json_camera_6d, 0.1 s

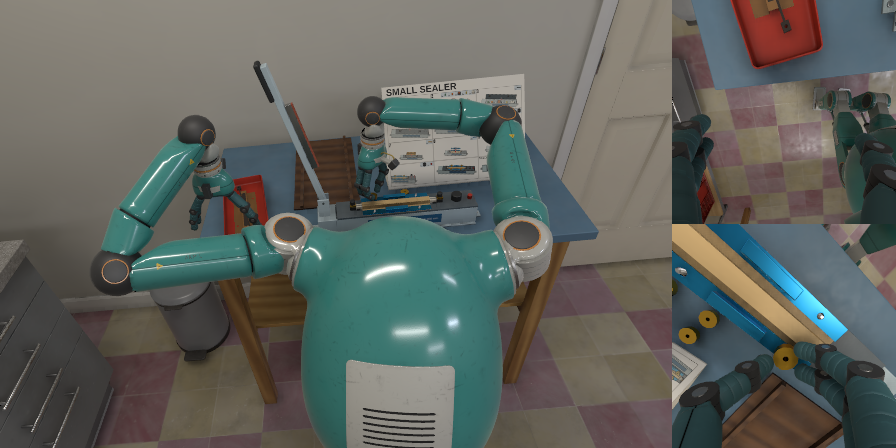R 101 -91 1197, 6 75 66, -68 51 -52, 18, tips 0 -18 146, 12 17 147, -12 17 147. L -258 -4 1024, 8 75 66, 99 2 -13, 126, tips 0 75 145, 12 -74 147, -12 -74 147. Base. Camera 826, -8 -75 -66
{"right": {"position": [0.101, -0.091, 1.197], "rotation": [0.728, 0.415, -0.546, -0.683, 0.511, -0.522], "gripper": 0.018, "thumb": [0.000, -0.018, 0.146], "index": [0.012, 0.017, 0.147], "middle": [-0.012, 0.017, 0.147]}, "left": {"position": [-0.258, -0.004, 1.024], "rotation": [0.112, -0.664, 0.740, 0.991, 0.017, -0.135], "gripper": 0.126, "thumb": [0.000, 0.075, 0.145], "index": [0.012, -0.074, 0.147], "middle": [-0.012, -0.074, 0.147]}, "base": [0.000, 0.000, 0.000]}

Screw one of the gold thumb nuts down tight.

{"right": {"position": [0.100, -0.090, 1.198], "rotation": [0.971, 0.106, -0.213, -0.230, 0.650, -0.724], "gripper": 0.018, "thumb": [0.000, -0.018, 0.145], "index": [0.012, 0.017, 0.146], "middle": [-0.012, 0.017, 0.146]}, "left": {"position": [-0.258, -0.004, 1.024], "rotation": [0.112, -0.664, 0.740, 0.991, 0.017, -0.135], "gripper": 0.126, "thumb": [0.000, 0.075, 0.145], "index": [0.012, -0.074, 0.147], "middle": [-0.012, -0.074, 0.147]}, "base": [0.000, 0.000, 0.000]}
